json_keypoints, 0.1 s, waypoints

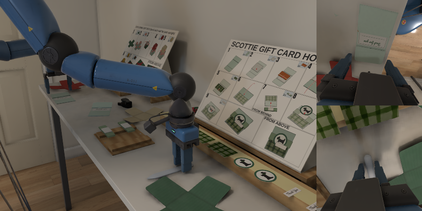R 390 -614 17, 5 -1 -100, -32 -95 -1, 30. L 480 241 32, -1 0 -100, -96 27 0, 94. Base. Camera -162 -1059 452, 67 65 -35, 70 -72 -1
{"right": {"points": [384.1, -612.8, 136.9, 398.5, -590.2, 17.3, 382.5, -638.1, 17.0]}, "left": {"points": [480.7, 240.6, 151.6, 425.3, 256.0, 31.8, 535.0, 225.1, 31.3]}, "base": [0.0, 0.0, 0.000]}

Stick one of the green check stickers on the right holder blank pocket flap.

{"right": {"points": [356.3, -638.2, 175.6, 420.7, -614.5, 74.4, 389.7, -645.1, 58.2]}, "left": {"points": [479.7, 241.5, 150.9, 425.0, 256.5, 30.8, 534.8, 225.7, 31.1]}, "base": [0.0, -0.1, 0.000]}
